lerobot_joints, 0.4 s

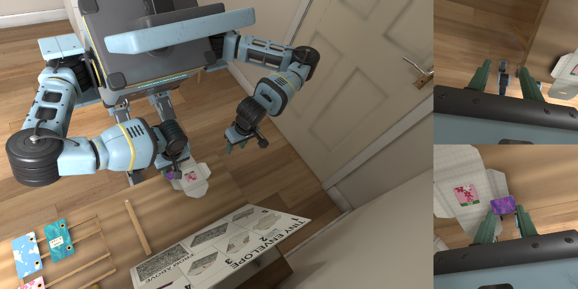R joints 141 26 -106 121 -83 75 -87, 408 -73 33, 1 0 -100, 0 -100 0, 38. L joints 136 45 -98 123 -83 86 -103, 438 173 61, 0 0 -100, 0 -100 0, 50. Torso joints 268. Base. Camera 773 -260 839, -40 40 -83, 50 85 17
{"right_j1.pos": 140.5, "right_j2.pos": 25.8, "right_j3.pos": -106.1, "right_j4.pos": 121.2, "right_j5.pos": -83.4, "right_j6.pos": 75.3, "right_j7.pos": -87.2, "right_grip.pos": 34, "left_j1.pos": 136.1, "left_j2.pos": 45.0, "left_j3.pos": -97.5, "left_j4.pos": 122.6, "left_j5.pos": -83.5, "left_j6.pos": 85.7, "left_j7.pos": -103.1, "left_grip.pos": 46, "t1.pos": 268.1, "forward.pos": 0.0, "left.pos": 0.0, "turn_left.pos": 0.0}

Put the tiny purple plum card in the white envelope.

{"right_j1.pos": 137.2, "right_j2.pos": 15.6, "right_j3.pos": -104.7, "right_j4.pos": 110.0, "right_j5.pos": -83.5, "right_j6.pos": 75.5, "right_j7.pos": -87.7, "right_grip.pos": 32, "left_j1.pos": 136.1, "left_j2.pos": 44.9, "left_j3.pos": -97.5, "left_j4.pos": 122.7, "left_j5.pos": -83.5, "left_j6.pos": 85.7, "left_j7.pos": -103.1, "left_grip.pos": 46, "t1.pos": 268.2, "forward.pos": 0.1, "left.pos": 0.0, "turn_left.pos": 0.0}
